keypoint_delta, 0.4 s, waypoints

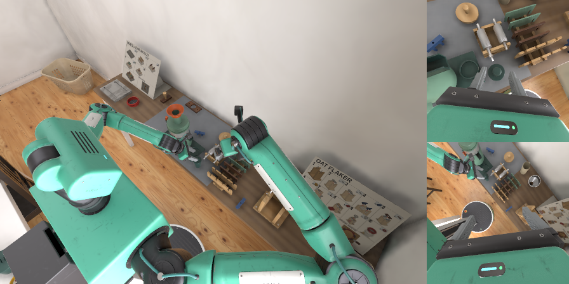R 61 617 403, -11 93 36, 95 -1 30, 110. L -121 1034 651, 55 82 16, 28 1 -96, 52. Base. Camera 1158, -1 81 58, 100 1 0

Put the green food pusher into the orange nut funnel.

R500500500 L511530500 B500500500
